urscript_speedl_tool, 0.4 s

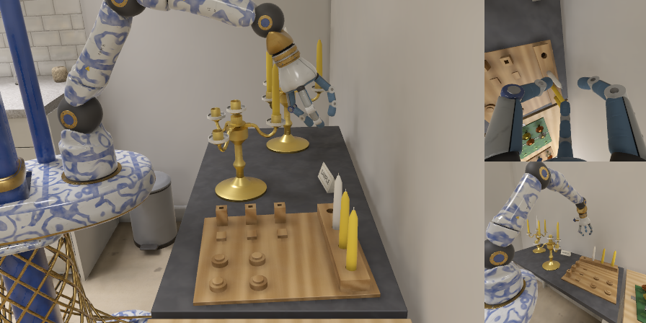R 160 361 1063, 45 89 -9, 68 -40 -61, 46, tips 0 -31 147, 27 16 147, -27 15 147. Base. Camera 653, -2 40 92, 100 6 0

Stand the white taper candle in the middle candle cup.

speedl(in_tool([-0.111, 0.088, 0.172, 0.08, -0.18, 0.28]), a=5)
rq_move(173)
set_thumb([0.000, 0.000, 0.000])
set_index([0.000, 0.000, 0.000])
set_middle([0.000, 0.000, 0.000])
set_base([0.000, 0.000, 0.000])
